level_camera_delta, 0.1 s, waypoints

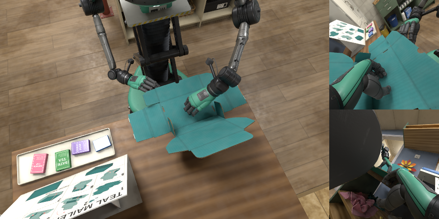R -38 842 436, 76 53 -37, 47 -85 -24, 46, tips 15 16 125, 21 77 125, 4 77 126, -12 76 122, -28 80 109. L 137 781 328, 1 100 0, 91 -1 41, 30, tips 15 -24 124, 20 -69 125, 4 -70 125, -12 -70 122, -28 -72 109. Base. Camera 1598, 1 93 37, 100 -1 0

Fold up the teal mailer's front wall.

R509474495503508505501t500500500i500500500m500501500r500502500l500500500 L502509503502500498501t500500500i501498501m500500500l500500500 B500500500
